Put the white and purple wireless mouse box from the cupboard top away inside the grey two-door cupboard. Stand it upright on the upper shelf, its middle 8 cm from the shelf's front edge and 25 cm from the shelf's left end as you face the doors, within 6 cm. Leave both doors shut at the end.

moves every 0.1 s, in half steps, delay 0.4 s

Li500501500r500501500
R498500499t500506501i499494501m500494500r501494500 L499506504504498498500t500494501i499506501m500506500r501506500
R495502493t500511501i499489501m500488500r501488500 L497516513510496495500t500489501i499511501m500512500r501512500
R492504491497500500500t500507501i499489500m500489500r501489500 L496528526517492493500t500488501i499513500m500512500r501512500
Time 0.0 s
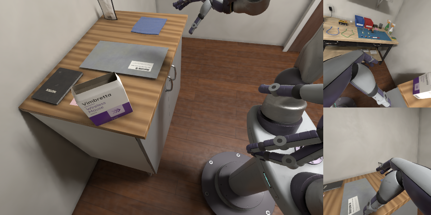C556 R513584409422563493459459581106t516488636i528615637m505616638r482616634 L536569284435565540533477591106t517512636i528385637m505384638r482384634

R489506488t500505500i500497500m500495500r500496500 L495540536524490491500t500488500i499511500m500512500r501512500
R486506485497500500500t500501500m500501500r500498500 L493550544528488490500t500489500i499510500m500512500r501512500
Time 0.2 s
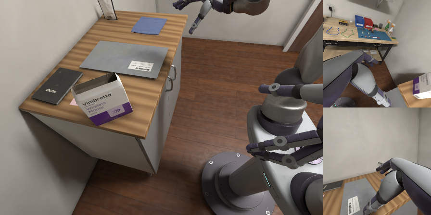C556 R513585409422563493459459581106t516488636i528614637m506615638r482615634 L536569285435565540533477591106t517512636i528386637m506385638r482385634

R483506480494498500500t500508501i500498501m500498500 L490558550530486487500t500489500i499511500m500512500r501512500
R480508477494498500500t500501500i500498500m500498500 L491560553532486485500t500489500i499511500m500512500r501512500
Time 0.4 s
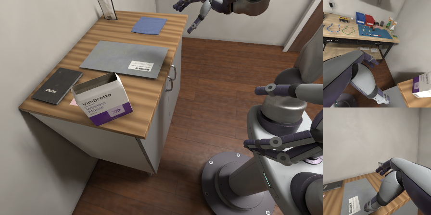C556 R512585408422562493460459582094t517496637i528606639m505607638r483607634 L536572287436564542531472591093t517503637i527394638m506393638r483393634

R477510475494498500500t500505500i500498500 L491562556533486487500t500490500i499511500m500512500r501512500
R474510472493500499500t500513500i500494500m500496500 L492562554532486488500t500491500i499512500m500512500r501511500
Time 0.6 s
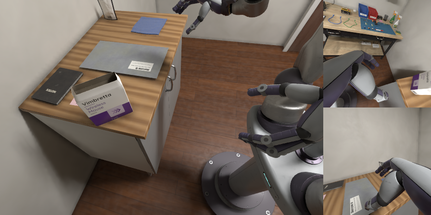C556 R511585407422562492460460582090t517498637i527604638m506604638r483605634 L535576291436562545526462589079t517496637i527401638m506400638r484400634

R473510471493500499500t500499500i500502500m500499500 L492562554532486488500t500491500i499506500m500505500r500505500
R472510468493498499500t500494499i500501499m500501500 L492562554532486488500t500501500r500504500
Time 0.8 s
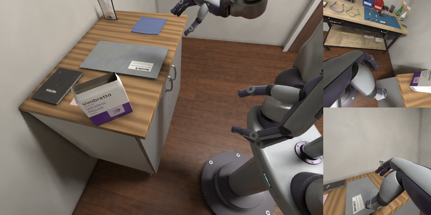C556 R509586405422562491459461583086t517502638i527603639m506604638r483604634 L534583297436560548518451585064t517489637i526409638m505408638r485409634

R472510468493498499500i500502499 L494562556532486488500t500492498i499507498m500504499
R472508468493500499500 L494564556533486487500t500498500i500502500m500502500
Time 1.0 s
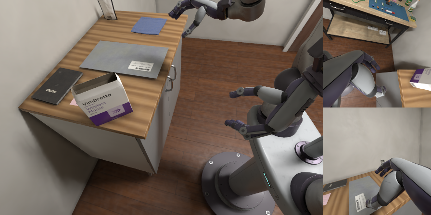C556 R507587402422562489459463583083t517503637i527602639m505603638r483603634 L533590303436557552511440579050t517483637i525416638m506416638r485416634

R474510469493500499500 L494562556530486487500t500495499i500503499
R474510469493498499500 L492560554530486487500t501488498i500506499m500504499
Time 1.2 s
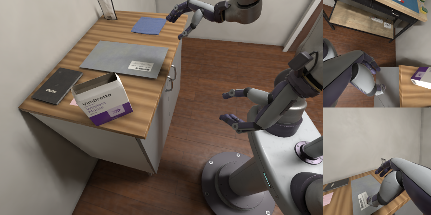C556 R504588398423562488459466584079t517506638i527602639m506601638r483603634 L532596309435553555504431572041t517478637i525420638m505420638r486420634

R472508468493498499500 L492560554533486487500t500500501i500499500m500501500
R474508466494500500500 L493556550532486488500t499503501m500499500
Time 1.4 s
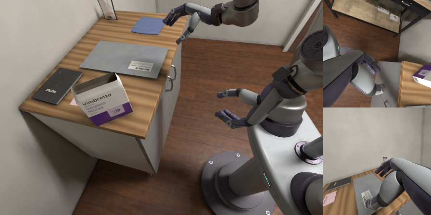C556 R501590395423562486458468585085t516501637i527602638m506603638r483603634 L531603315434549557497422563036t517476636i525424637m505422638r486422634

R472510468493500499500 L492556552530486487500t499506501
R472510468493500499500 L492556552532486485500
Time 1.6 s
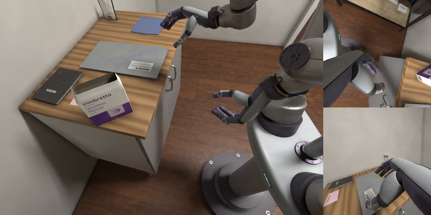C556 R498591391423562484458471586086t516500637i527602638m506603638r483603634 L531610322433546558489416553034t517474636i525425637m505422638r486422634

R472508468493500499500 L492554552532488485500
R474508466493498499500 L492552552530488484500
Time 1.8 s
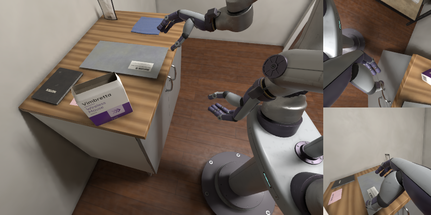C556 R495591388424562482458473587086t516500637i527602638m505603638r483603634 L530616327431542560482411541030t517471636i525426637m506424637r486422634

R474508466493498499500 L489550552530488484500
R475508468493500499500 L488548553531488482500
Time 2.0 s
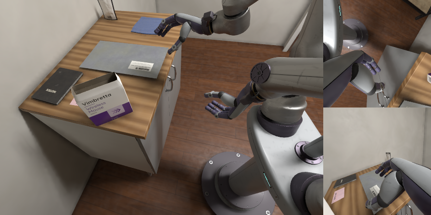C556 R492592384424562481458475587086t516500637i527602638m506603638r483603634 L529622333430538560475408530035t516474637i525423638m506422638r486422634

R474508466494500498500 L486546552531488482500
R474508466494500498500 L486546552530490481500
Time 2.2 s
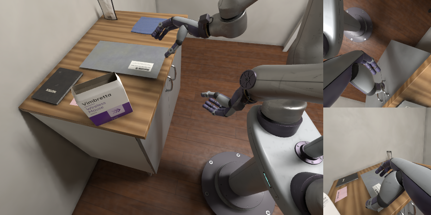C556 R489593380424562479458478588086t516500637i527602638m506603638r483603634 L528628339429535561469407517036t516475637i525423638m506422638r486422634

R474508466493500499500 L486548552530492481500
R474508469493500499500 L485544551530492481500
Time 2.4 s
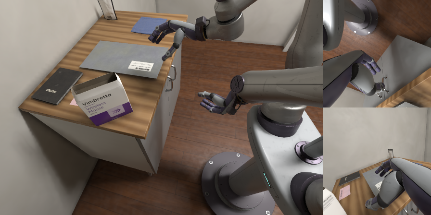C556 R486594377424561477457480588086t516500637i527602638m506603638r483603634 L526634344428533561462408505036t516475637i525423638m506422638r486422634

R474510469493500499500 L485544551528492480500
R474510466493500499500 L485542551528492477500
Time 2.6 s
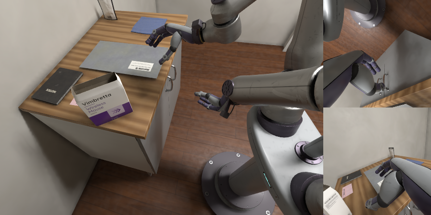C556 R483595373425562476458483589086t516500637i527602638m506603638r483603634 L525639350427531561456411492036t516475637i525423638m506422638r486422634

R475508468493500499500 L485542551527494476500
R475508468494498500500 L485540551527496476500
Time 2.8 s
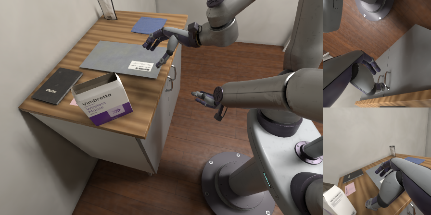C556 R481596369425561475458485589086t516500637i527602638m506603638r483603634 L523644356427529562450416481036t516475637i525423638m505422638r486422634

R472510468494500500500 L483542552527494476500
R474510466493500499500 L482542554527494476500
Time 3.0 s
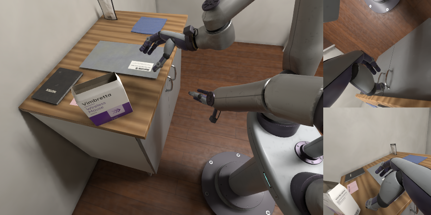C556 R478597366426561473458488590086t516500637i527602638m506603638r483603634 L522649361427528562444423469036t516475637i525423638m505422638r486422634

R474508466493500499500 L481542552527496473500
R477508469494500498500 L479538551525496474500
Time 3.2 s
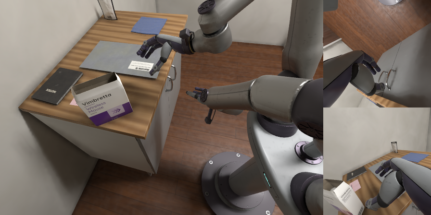C556 R475598362426561472458490590086t516500637i527602638m506603638r483603634 L520653367428529563438432461036t516475637i525423638m505422638r486422634

R478508470494500498500 L478540552525496471500
R481506476 L479538551524496473500
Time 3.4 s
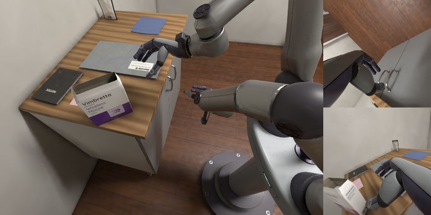C556 R473599359426560471458491590086t516500637i527602638m506603638r483603634 L519657371429529564434440455036t516475637i525423638m505422638r486422634

R483506477496500499500 L476538551524496473500
R485506481494500500500 L476536551525496474500
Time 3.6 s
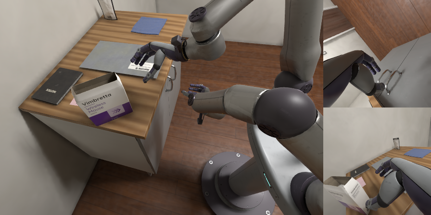C556 R469600355426560469458495591086t516500637i527602638m505603638r483603634 L516662378431530566429455447036t516475637i525423638m505422638r486422634

R488504484 L477532547524496476500
R491502489 L481524537517496480500
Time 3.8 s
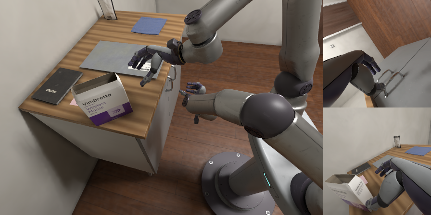C556 R467601352427560468458497591086t516500637i527602638m506603638r483603634 L514667384434531568425468442036t516475637i525423638m505422638r486422634

R494502492498500499500 L486516525512498486500
R497502495 L492510515509500492500
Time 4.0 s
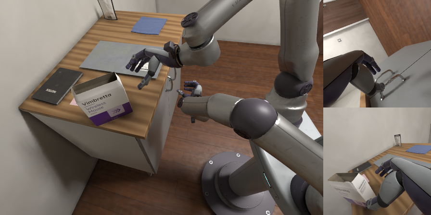C556 R465601349427560467458499591086t516500637i527602638m505603638r483603634 L512671390436532570424481438036t516475637i525423638m506422638r486422634

hold
hold
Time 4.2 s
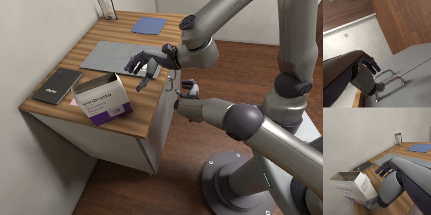C556 R464602347427559466458499591086t516500637i527602638m506603638r483603634 L510675395438532571423493436036t516475637i525423638m506422638r486422634

R497500500 L499498502
R487506494 L491500508
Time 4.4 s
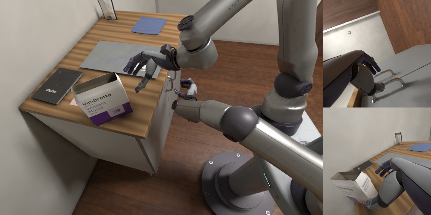C556 R463602347427559466458500591086t516500637i527602638m506603638r483603634 L509676397439532572424499436036t516475637i525423638m506422638r486422634

R474512488 L484504515
R456520480 L476510524
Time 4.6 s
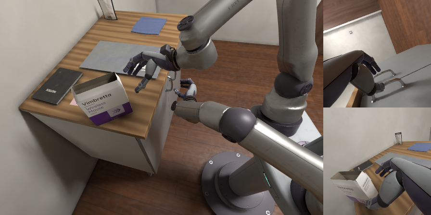C556 R463602347427559466458500591086t516500637i527602638m505603638r483603634 L509676397439531573423500436036t516475637i525423638m505422638r486422634

R443526477t500504500i500496500m500497500r500498500 L471512530500498500500
R439528473t500505501i500497501m500499500r500495500 L469512532
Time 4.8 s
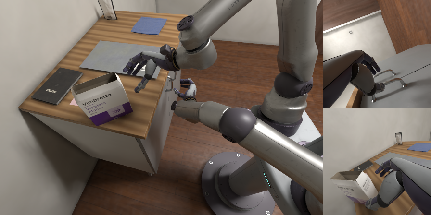C556 R463602346427559466458500591086t516500637i527602638m505603638r483603634 L508676398439531573423500436036t516475637i525423638m506422638r486422634

R443524474t500514501i499493501m500496500r501493500 L472510529t500496500i500501500m500503500r500503500
R453518477t500505500i500496500m500496500r500497500 L476510524t500494500i500504500m500505500r500505500
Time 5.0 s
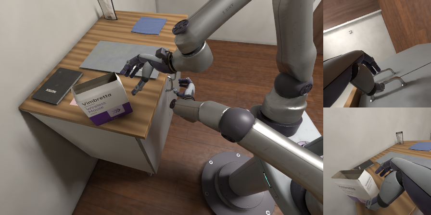C556 R460603345427559466458500591086t516500637i527602638m506603638r483603634 L507677399439531573423500436036t516475637i525423638m505422638r486422634

R469510486i499493500m500495500r500495500 L485506517r500505500
R485504492t500501500i500498500m500495500r500495500 L494504510t500496500i500504500m500504500r500504500
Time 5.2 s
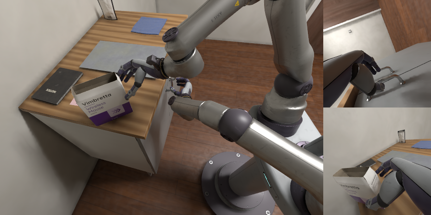C556 R453607342427560466458500591082t517502637i527600638m506601638r484602634 L503678403439531573424500435036t516475637i525423638m506422638r486422634

Rt500503500i500497500m500495500 Li500500501m500501500
R500500500i500503500m500495500r500497500 L500500500t501490497i500504499m500503499
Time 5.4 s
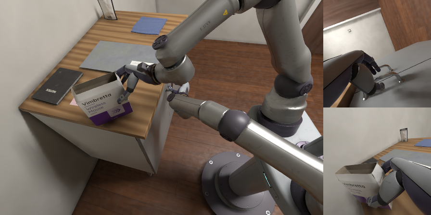C556 R447609339427560466458500591072t517510637i527596639m506600638r484598634 L500680406439532572424500435033t516473637i525424638m505424638r486424634

Rt500507499i500496499m500498499r500497500 Lt500497500i500504500m500504500r500503500
Rt501517498i499490499m500497499 Lt500498500i500505500m500504500r500505500
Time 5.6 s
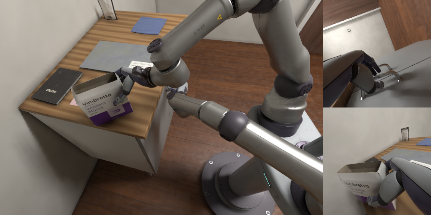C556 R444610338427560466458500591069t517509637i526593639m505597638r484596634 L498680408439532572424500435026t516469637i524427638m505427638r486427634

Rt502528495i499483498m500494499 Lm500504501r500505500
Rt502525495i499485498m500493499r500499500 Lt500498500i500504500m500504500r500505500
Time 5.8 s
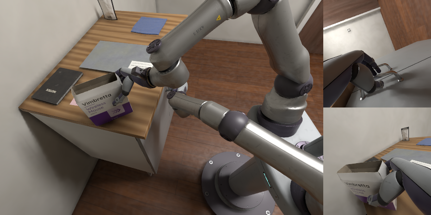C556 R444610338427559466458500591065t517511637i526592639m506593638r484593634 L498680408439532572424500435023t517468637i524427638m506428638r486429634

Rt502529492i498477496m500487498r500498500 Li500505500m500505500r500505500
Ri498476496m500487498r501492500 Lt500497501i500505500m500505500r500505500
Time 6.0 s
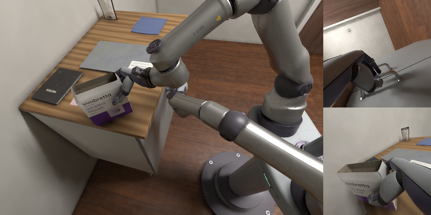C556 R444610338427559466458500591059t517516637i526591638m505592637r485591634 L498680408438531572424500435016t517464636i524431638m505431637r487430634

Rt502529492r501491500 Li500505500m500505500r500505500
Rr500495499 Lt500496500i500505500m500505500r500505500
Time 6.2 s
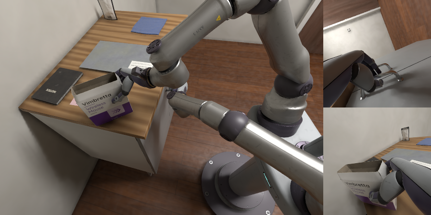C556 R444610338427559466458500591051t517522636i526588638m506590637r485590634 L498680408438531572424500435015t517464636i524432638m505433638r487433634

Rt502531491i498479496r500495499 Lt500494500i500505500m500505500r500504500
Li500502500
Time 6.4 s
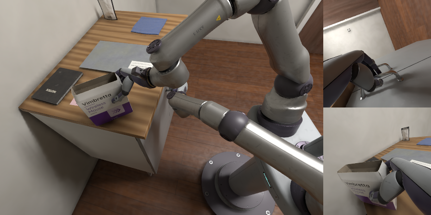C556 R444610338427559466458500591048t517523636i526587638m505588637r485589634 L498680408438531572424500435010t517462636i524436638m505436638r487437634

Lt500492497i500505498m500501499r500504500
Lt502480491i499512494m500504497r500503500
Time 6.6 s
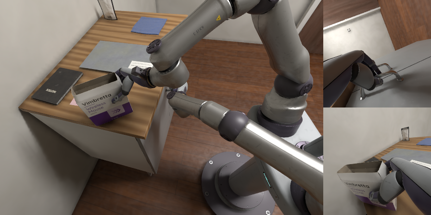C556 R444610338427559466458500591048t517522637i526586638m505586637r485586634 L498680408438531572424500435005t517461637i523439638m505440638r487440634

Lt504470485i498519491m500507495
Lt503471486i498520491
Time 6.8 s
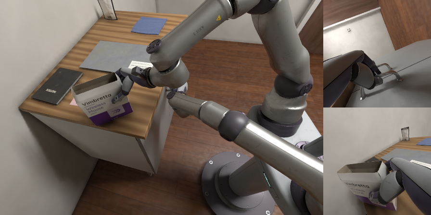C556 R444610338427559466458500591048t517522637i526586638m505586637r485586634 L498680408438531572424500435001t517459638i523440639m505443638r488443634

L506500500i498520491m500506497
L519500493500506500500
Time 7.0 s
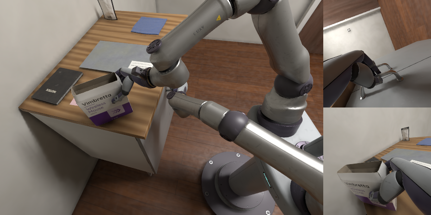C556 R444610338427559466458500591048t517522637i526586638m505586637r485586634 L498680408438531572424500435000t517457637i523441638m505444637r488445634

L534500485500512500500i498521490r500501500
L555500474500518500500
